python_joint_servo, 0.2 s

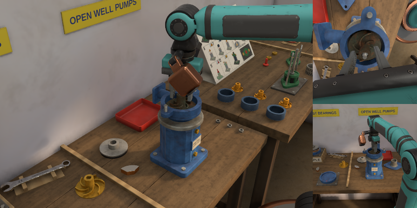R joints 6 -13 109 0 83 -93, 524 -48 990, 0 0 -100, -100 5 0, 44. Camera 348 779 1480, 25 -81 -53, -96 -29 -1
arm.servo_j([0.102, -0.222, 1.903, -0.001, 1.456, -1.621])
arm.gripper.move(0.044)

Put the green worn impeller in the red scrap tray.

arm.servo_j([0.103, -0.222, 1.907, -0.001, 1.452, -1.622])
arm.gripper.move(0.004)
